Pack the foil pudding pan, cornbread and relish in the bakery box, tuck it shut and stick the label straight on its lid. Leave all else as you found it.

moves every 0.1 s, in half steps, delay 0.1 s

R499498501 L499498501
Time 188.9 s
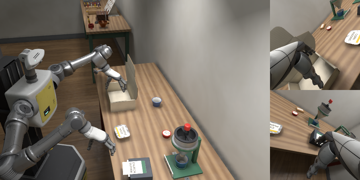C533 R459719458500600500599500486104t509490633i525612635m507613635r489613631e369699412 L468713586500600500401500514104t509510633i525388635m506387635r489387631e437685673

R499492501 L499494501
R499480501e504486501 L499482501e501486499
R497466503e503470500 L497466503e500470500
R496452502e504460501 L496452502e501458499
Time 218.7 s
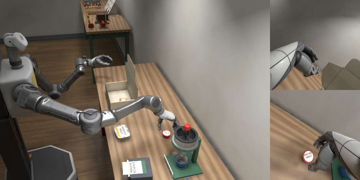C533 R551737516499600501600501510070t512508634i525594636m507594635r489595631e445689474 L451705670591516462460523412025t515470634i525429635m507428636r489428631e335767655

R497498503499500499500
hold
hold
hold
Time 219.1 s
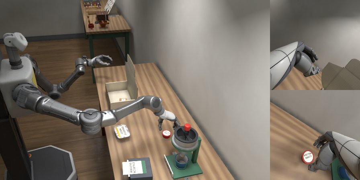C533 R551737517500600500600500510070t512508634i525594636m507594635r489595631e445689474 L451705670591516462460523412025t515470634i525429635m507428636r489428631e335767655

R496496502
hold
R496496502
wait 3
R497502503
R497510503t500501500i500499500m500498500r500498500
R497522503t501505500i500495500m500495500r500494500
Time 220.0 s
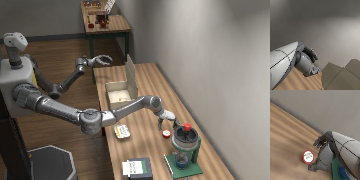C533 R551737517500600500600500510070t512508634i525594636m507594635r489595631e445689474 L451705670591516462460523412025t515470634i525429635m507428636r489428631e335767655

R497532503t501508500i500492500m500492500r500491500
R497538503t502510500i500490500m500490500r500490500
R497536503t502510500i500489500m500489500r500489500e502512510
R496528502t502510500i500495500m500494500r500495500e500512508
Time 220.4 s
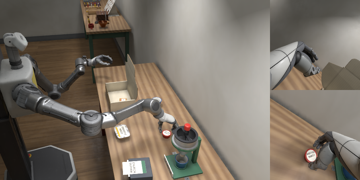C533 R551744517500600500600500510055t513515634i525586636m507587635r489587631e445693475 L451705670591516462460523412025t515470634i525429635m507428636r489428631e335767655

R497516500t500498500i500499500m499500500r500495500e500512508
R496518499t500503499i499498499m500500499r500497500
R497518500t500506499i499496499m500498499
Rt501509499
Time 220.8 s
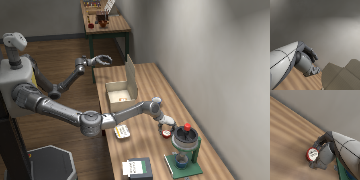C533 R551747518500600500600500510052t513516634i525584636m506584635r489579631e445694475 L451705670591516462460523412025t515470634i525429635m507428636r489428631e335767655

Rt501511499i500495500m500497500
Rt501511499i500495500m500496500r500499500
Rt501512499i499493500
Rt501512498i499492499m500494499r500499500
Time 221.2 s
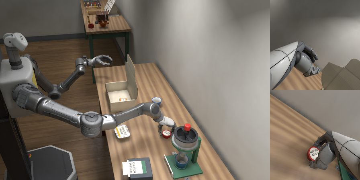C533 R551749517500600500600500510050t513518634i525583636m506584635r489578631e445695475 L451705670591516462460523412025t515470634i525429635m507428636r489428631e335767655

Rt501512498
Rt501512499m500495499
Rt501512499
Rt501512499i499493499
Rt501513498
R497494500500498500500t501513498
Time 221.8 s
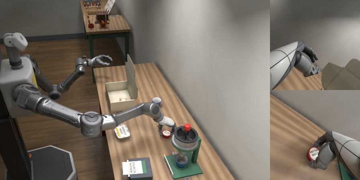C533 R551749517500600500600500510049t513517634i525582636m506583635r489577631e445695475 L451705670591516462460523412025t515470634i525429635m507428636r489428631e335767655

R497486500500496500500t501512498
R496474502500494500500t501512498
R490456505500486500500t501512498
R481444510500480500500t501512499
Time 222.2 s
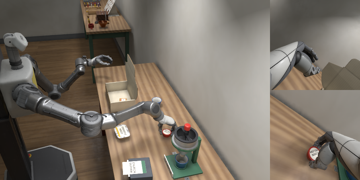C533 R551746518500600500599500514049t513517634i525582636m506583635r489577631e445693475 L451705670591516462460523412025t515470634i525429635m507428636r489428631e335767655

R460444521500474500500t501512499
R441452533500470500500t500512499
R423464544500468500500t501512498
R411474552500468500500t501512498e481480459
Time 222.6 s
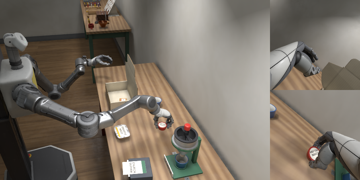C533 R542735523500600500594500533049t513517634i525582636m506583635r489577631e443688468 L451705670591516462459523412025t515470634i525429635m507428636r489428631e335767655

R405480555501468501500t500512498
R404480556501466501500t500512499
R404480556500466503500t500512499
R402480555500468503500t500512499
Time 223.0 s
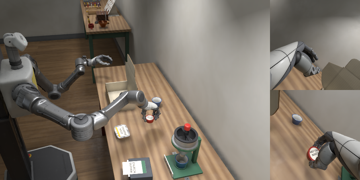C533 R522731534501600500584499555049t513517634i525582636m506583635r489577631e438685458 L451705670591516462460523412025t515470634i525429635m507428636r489428631e335767655

R405480555500468503500t500512498
R405480555501466501500t500512498
R404480556501466501500t500512498
R405480557500468503500t500512498
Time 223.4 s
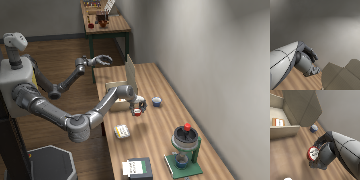C533 R503727546501600500568499573049t513517634i525582636m506583635r489577631e435682454 L451705670591516462460523412025t515470634i525429635m507428636r489428631e335767655

R413482564500468503500t500512499
R422486572500466503500t500512499e520498529
R434488583501466501500t500512499e528500541
R441490592501466501500t500512498
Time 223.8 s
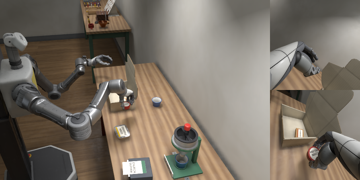C533 R485724559501600500549500587049t513517634i525582636m506583635r489577631e436681456 L451704670591516462460523412025t515470634i525429635m507428636r489428631e335767655

R447490595501468501500t500512498
R450490598500468500500t500512498
R450490598500468500500t500512498
R451490596500468500500t500512499
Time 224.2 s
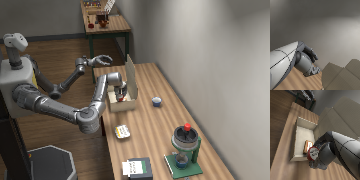C533 R474723580500600500526500596049t513517634i525582636m506583635r489577631e444683469 L451705670591516462460523411025t515470634i525429635m507428636r489428631e336767655

R454492590501470501500t500512499
R458494580501474501500t500512499
R469494555500480500500t500512498
R481496534500488500500t500512498
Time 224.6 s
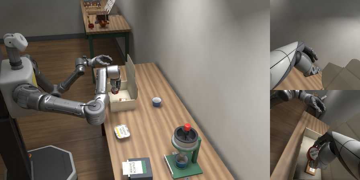C533 R465722598500600500506500600049t513517634i525582636m506583635r489577631e450685486 L451705670591516462460523411025t515470634i525429635m507428636r489428631e335767655

R489496515t500512498
Rt500512498
Rt500512499
R499498499501500499500t500512499
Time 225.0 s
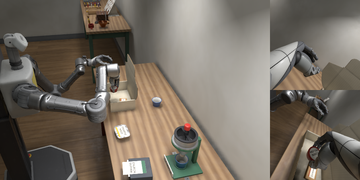C533 R464721601500600500502500600049t513517634i525582636m506583635r489577631e451685491 L451705670591516462460523412025t515470634i525429635m507428636r489428631e335767655

Rt500512499
Rt500512498
Rt500512498
Rt500512498
R499498499t500512498
R500498497t500512498
Rt500512499
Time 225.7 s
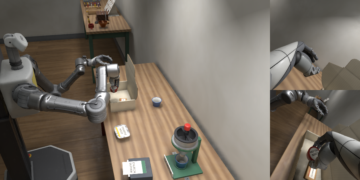C533 R464721601500600500502500600049t513517634i525582636m506583635r489577631e451685490 L451705670591516462460523412025t515470634i525429635m507428636r489428631e335767655

Rt500512499
Rt500512499
Rt500512498
R497502500t500512498
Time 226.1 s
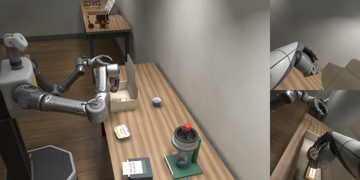C533 R464721601500600500502500600049t513517634i525582636m506583635r489577631e451685490 L451705670591516462460523412025t515470634i525429635m507428636r489428631e335767655

R497510500t500512498
R497526500t500512498
R499542501t500512499
R500556500t499512499
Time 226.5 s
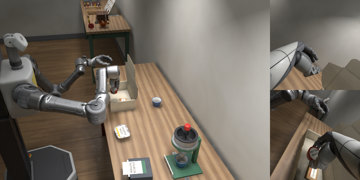C533 R464725601500600500502500600049t513517634i525582636m506583635r489577631e451687490 L451705670591516462460523412025t515470634i525429635m507428636r489428631e335767655

R499568501t499512499e496534504
R499570501t499512498
R499562499t499512498
R497552497t499512498
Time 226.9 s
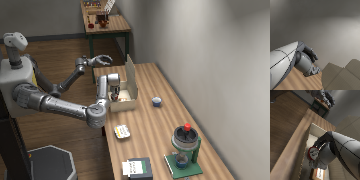C533 R464740601500600500502500600049t513517634i525582636m506583635r489577631e450694490 L451705670591516462460523412025t515470634i525429635m507428636r489428631e335767655

R497536500t499512498
R497524500t500506500i500497500m500497500
R499512499t500500501i500499500m500499500
R499504499t500499500i500501500m500501500r500501500
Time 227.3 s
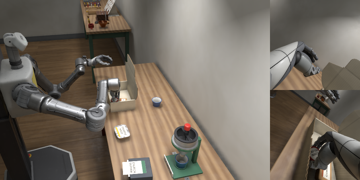C533 R464747601500600500502500600050t513517634i525583636m506583636r489577631e449699490 L451705670591516462460523412025t515470634i525429635m507428636r489428631e335767655

hold
Rt500500499i500501500m500502500r500502500
Rt500499500i500501500r500502500
Rt499495500i500506500m500505500r500506500
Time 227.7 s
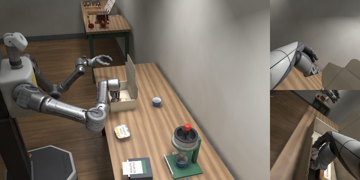C533 R464748601500600500502500600053t513515634i525584636m506585636r489578631e448700490 L451705670591516462460523412025t515470634i525429635m507428636r489428631e335767655

Rr500509500
Rt500498500m500503500r500510500
Ri500501500
R499494499t500501500r500503500
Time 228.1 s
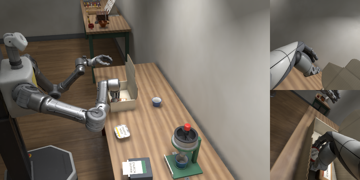C533 R464748601500600500502500600062t512511634i525590636m507589636r489588631e448700490 L451705670591516462460523412025t515470634i525429635m507428636r489428631e335767655

R499484499t500501500
R497464500
R497440500
R499422499
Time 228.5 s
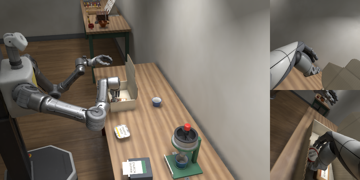C533 R464743601500600500502500600061t512512634i525589636m507589636r489590631e449698490 L451705670591516462460523412025t515470634i525429635m507428636r489428631e335767655

R501414496
R509414484500506500500t499497500i500503500m500504500r500504500
R518416468500512500500t499493500i500507500m500507500r500507500
R524428449499518501500t498490500i500510500m500510500r500510500
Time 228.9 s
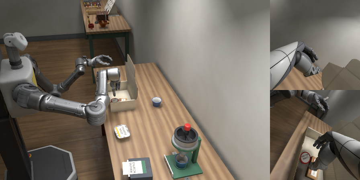C533 R466725599501600500505500600064t512511634i525591636m507591636r489592631e450688489 L451705670591516462460523412025t515470634i525429635m507428636r489428631e335767655

R527442431499526501500t498489500i500511500m500511500r500511500
R525466418500532500500t498489500i500511500m500511500r500511500e478470429
R522492407500536500500t498490500i500510500m500510500r500510500
R516514401500540500500
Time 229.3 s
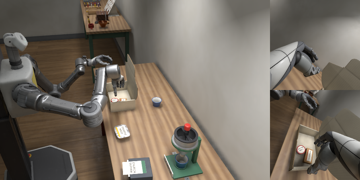C533 R472715584500600500525500597092t510497634i525606636m507605636r489606631e447680477 L451705670591516462459523412025t515470634i525429635m507428636r489428631e335767655

R514528397500544500500
R513534399500546500500
R513536399499546501500
R513536399499544501500
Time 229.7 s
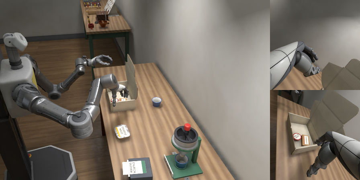C533 R475721562500600501555499583101t509493634i525610636m507609636r489610631e437680458 L451705670591516462459523412025t515470634i525429635m507428636r489428631e335767655

R514536400499544499500
R514536400499544499500
R513536399499546501500
R512534403499544501500
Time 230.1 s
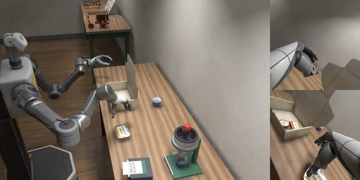C533 R479729540500600501579499561101t509493634i525610636m507610636r489610631e426679443 L451705670591516462459523412025t515470634i525429635m507428636r489428631e335767655

R511530410499540499500
R509524427499532499500
R506516452497522500500e482488484
R503508476497512500500
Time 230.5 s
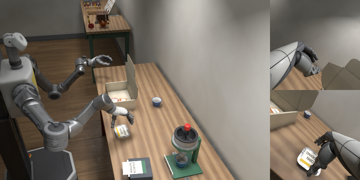C533 R481735523500600501593500537101t509493634i525610636m507610636r489610631e416676434 L451705670591516462459523412025t515470634i525429635m507428636r489428631e335767655

R500502492
hold
R497498500500500500500
hold
R497500500
